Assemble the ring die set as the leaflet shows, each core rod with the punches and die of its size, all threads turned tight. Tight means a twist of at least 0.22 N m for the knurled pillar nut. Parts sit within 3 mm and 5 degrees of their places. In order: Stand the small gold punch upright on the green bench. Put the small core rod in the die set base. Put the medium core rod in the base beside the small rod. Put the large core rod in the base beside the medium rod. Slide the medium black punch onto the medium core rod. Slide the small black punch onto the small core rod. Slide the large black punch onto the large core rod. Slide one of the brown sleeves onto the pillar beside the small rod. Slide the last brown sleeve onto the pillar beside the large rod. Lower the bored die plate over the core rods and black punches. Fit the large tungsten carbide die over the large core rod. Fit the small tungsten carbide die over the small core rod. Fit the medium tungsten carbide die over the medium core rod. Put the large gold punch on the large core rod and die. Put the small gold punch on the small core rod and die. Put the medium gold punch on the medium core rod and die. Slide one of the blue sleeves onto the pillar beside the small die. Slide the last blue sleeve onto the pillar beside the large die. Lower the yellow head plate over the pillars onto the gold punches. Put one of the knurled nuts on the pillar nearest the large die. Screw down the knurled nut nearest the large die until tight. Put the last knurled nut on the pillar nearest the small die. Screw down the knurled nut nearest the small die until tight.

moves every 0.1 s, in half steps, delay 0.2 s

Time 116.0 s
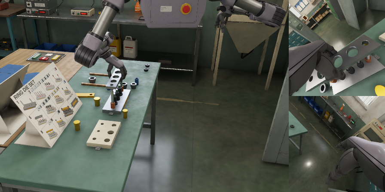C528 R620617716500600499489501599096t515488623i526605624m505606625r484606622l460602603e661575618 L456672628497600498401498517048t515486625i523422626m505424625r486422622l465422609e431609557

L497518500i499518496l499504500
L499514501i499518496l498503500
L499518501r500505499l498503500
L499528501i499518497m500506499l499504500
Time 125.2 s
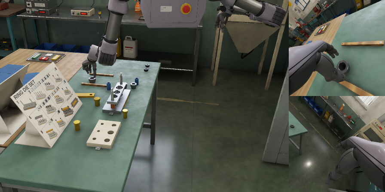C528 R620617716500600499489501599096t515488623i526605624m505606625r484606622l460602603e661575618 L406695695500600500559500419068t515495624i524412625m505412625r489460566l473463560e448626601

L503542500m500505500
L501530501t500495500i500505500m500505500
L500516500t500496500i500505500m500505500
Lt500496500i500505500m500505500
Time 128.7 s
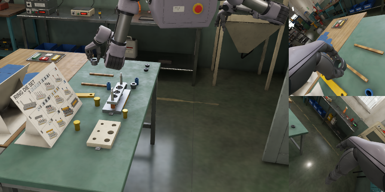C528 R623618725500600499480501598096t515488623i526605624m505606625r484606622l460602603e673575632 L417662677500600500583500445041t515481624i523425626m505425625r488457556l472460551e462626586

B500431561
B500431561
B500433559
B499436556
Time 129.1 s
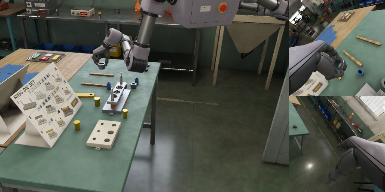C528 R627617743500600499464501593096t515488623i526605624m505606625r484606622l460602603e691575659 L432662661501600500592500460041t515481624i523425626m505425625r488457556l472460551e492626579

B499440552
B499448545
B499458538
B499468529
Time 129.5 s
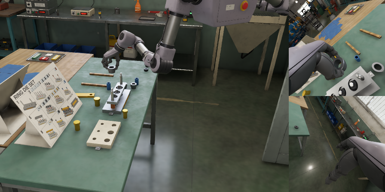C528 R628617761500600499449501586096t515488623i526605624m505606625r484606622l460602603e705575689 L449662649501600500597499475041t515481624i523425626m505425625r488457556l472460551e521626577

B499479519
B499489509
hold
hold
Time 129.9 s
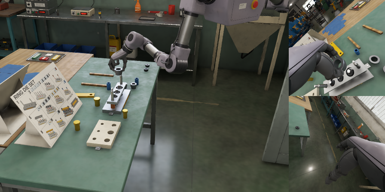C528 R627617771500600499442501581096t515488623i526605624m505606625r484606622l460602603e710575706 L459662643500600500599500484041t515481624i523425626m505425625r488457556l472460551e537626578

hold
hold
hold
hold
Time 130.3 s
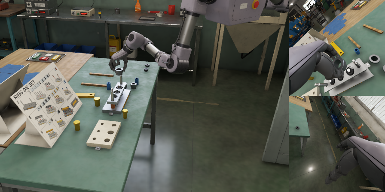C528 R626617771500600499441501581096t515488623i526605624m505606625r484606622l460602603e710575707 L459662643500600500599500484041t515481624i523425626m505425625r488457556l472460551e538626578

L499520499
L499544499
L500556497
L499552499
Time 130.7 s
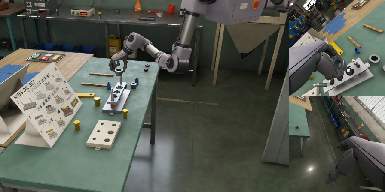C528 R626617771500600499441501581096t515488623i526605624m505606625r484606622l460602603e710575707 L459664643500600500599500484041t515481624i523425626m505425625r488457556l472460551e538626579

L499542499
L500532500501498501500
L500516500
hold
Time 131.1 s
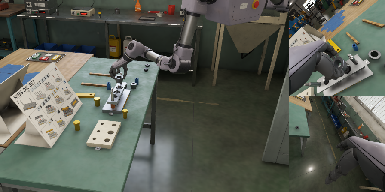C528 R627617771500600499441501581096t515488623i526605624m505606625r484606622l460602603e710575707 L459676642500600500599500484041t515481624i523425626m505425625r488457556l472460551e540627580

hold
hold
L500498500
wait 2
L497504500499500501500
L497512500
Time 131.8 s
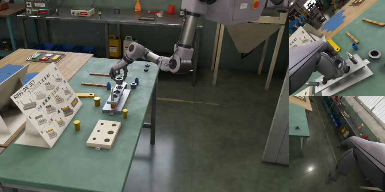C528 R627617771500600499441501581096t515488623i526605624m505606625r484606622l460602603e710575707 L459677642500600500599500485041t515481624i523425626m505425625r488457556l472460551e541627580

L499522501
L499526501
L500526500
L499518501
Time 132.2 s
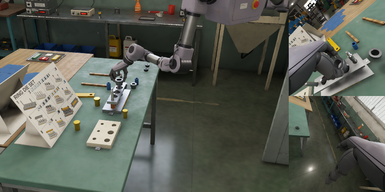C528 R627617771500600499441501581096t515488623i526605624m505606625r484606622l460602603e710575707 L459680642499600500599501485041t515481624i523425626m505425625r488457556l472460551e541627581

L497514500
L497512500
L499516499
L500518500
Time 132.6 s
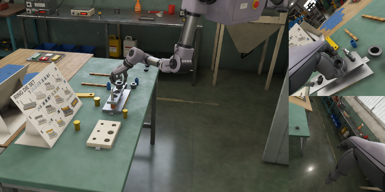C528 R627617771500600499441501581096t515488623i526605624m505606625r484606622l460602603e710575707 L459685642499600500599500485041t515481624i523425626m505425625r488457556l472460551e542627582

L500512500
hold
hold
L500502500t502477495i499512497m500511497
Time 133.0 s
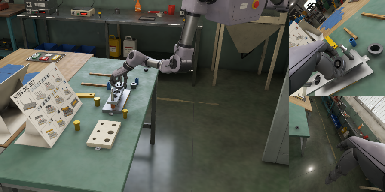C528 R627617771500600499441501581096t515488623i526605624m505606625r484606622l460602603e710575707 L459689642499600500599501485041t515481624i523425626m505425625r488457556l472460551e542627583

L500498500t501492499i500504499m500504499
L500494500t500501500i500499500m500499500
L500488500
L499470501i500499500
L501452501500504500500t500500499m500499500
L504432507500512500500t500503500i500497500m500497500r500501501l500501501
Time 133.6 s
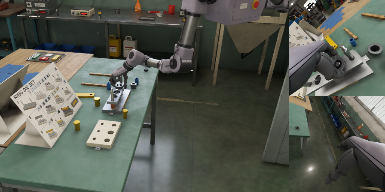C528 R627617771500600499441501581096t515488623i526605624m505606625r484606622l460602603e710575707 L459688642499600500599501485046t515484624i523423626m505423625r488457556l472460551e542627583

L510420516500522500500t500506500i501494500m500494500r500501505l500501504
L522426537500532500500t500507501i501493500m500492500r500503506l501502505
L534446556499536499500m500495500r500502507l500502505
L544478572499536499500r500501505l500501504
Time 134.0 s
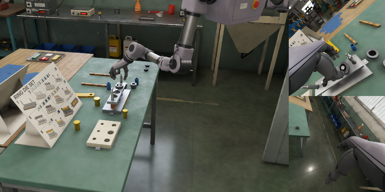C528 R627617771500600499441501581096t515488623i526605624m505606625r484606622l460602603e710575707 L459677643499600500598501480048t515485624i523422625m505421625r488458557l472461552e541627579

L548506579501538499500l500500503
L545532576501536499500r500500502
L542548570501536499500l500500501
L538560563500536500500
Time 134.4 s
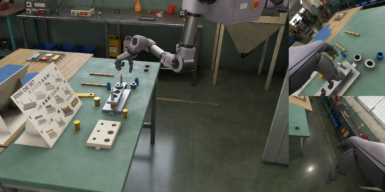C528 R627617771500600499441501581096t515488623i526605624m505606625r484606622l460602603e710575707 L467668655499600500590501456060t515491625i524416625m505415625r489460565l473463558e546628587

L536568554500536500500
L529574544501536499500
L521574533501532499500
L511566520501522499500
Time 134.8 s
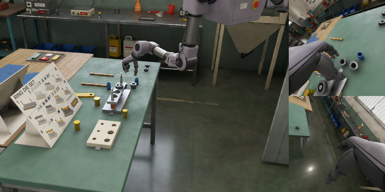C528 R627617771500600499441501581096t515488623i526605624m505606625r484606622l460602603e710575707 L476680671499600499573500431060t515491625i524416625m505416625r489460566l473463559e551629597

L505552509500512500500
L501528501500506500500
L500512500
hold
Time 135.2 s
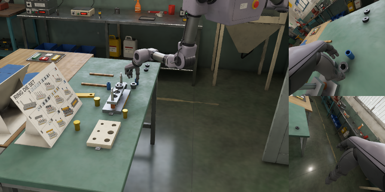C528 R627617771500600499441501581096t515488623i526605624m505606625r484606622l460602603e710575707 L479694676500600500560500420060t515491625i524416625m505416625r489460566l473463559e549629601

hold
hold
L500520500t500498500i500503500m500504500
L500538500t500496500i500505500m500505500
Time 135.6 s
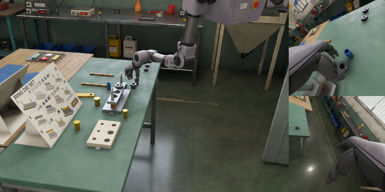C528 R627617771500600499441501581096t515488623i526605624m505606625r484606622l460602603e710575707 L479695676500600500559500419060t515491625i524416625m505416625r489460566l473463559e549629601

L501540501m500505500
L500530500t500496500i500505500m500505500
L500516500t500496500i500505500m500505500
Lt500496500i500505500m500505500
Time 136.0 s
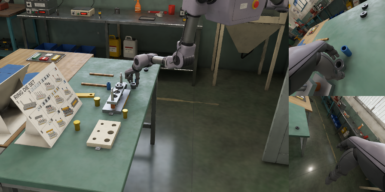C528 R627617771500600499441501581096t515488623i526605624m505606625r484606622l460602603e710575707 L479702676500600500559500419052t515488625i523420625m505421625r489460566l473463559e548628603

Lt500496500i500505500m500505500
Lt500496500i500505500m500505500
Lt500495500i500505500m500505500
Lt500495500i499505500m500500499
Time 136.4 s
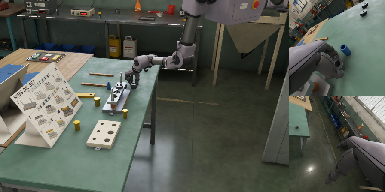C528 R627617771500600499441501581096t515488623i526605624m505606625r484606622l460602603e710575707 L479703676500600500559500419043t515484625i523426625m505426625r489460566l473463559e548628603

Lt500498500i500501500m500499500
Lt500489498i500505499m500506498r500500499l500500499
Lt501480495i499510497m500511497r500500497l500500497
Lt501482495
L500494500t502480495i499511497m500511497r500500497
L501486499r500500497l500500498
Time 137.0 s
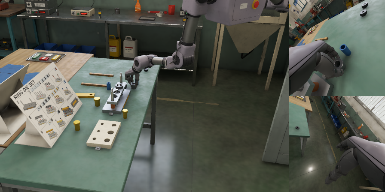C528 R627617771500600499441501581096t515488623i526605624m505606625r484606622l460602603e710575707 L479703676500600500559500419035t515479625i523429625m505429625r489460565l473463558e548628603

L510472496t502478494l500500498
L519462488t503475493i499513497m500512496r500500497l500500498
L526450464t503473492i499514496m500514495l500499498
L525444440t503472491i499515496r500499497l500499498
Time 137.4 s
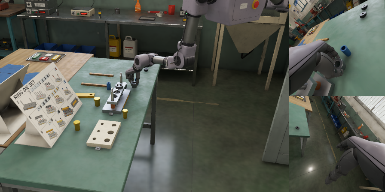C528 R626617771500600499441501581096t515488623i526605624m505606625r484606622l460602603e710575707 L481700675500600500559500419034t515479624i523430625m505429625r489460561l473463555e549628602

L511446420l500499498
L499450409r500499498l500499498
L485454404500500500500
L475460402
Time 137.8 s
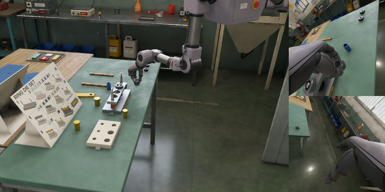C528 R627617771500600499441501581096t515488623i526605624m505606625r484606622l460602603e710575707 L485689662500600500559500419033t515478624i523430625m505429625r488459558l473461552e555629589

L467464402m500515494r500499499l500499499
L462468403
L457472406
L452476407
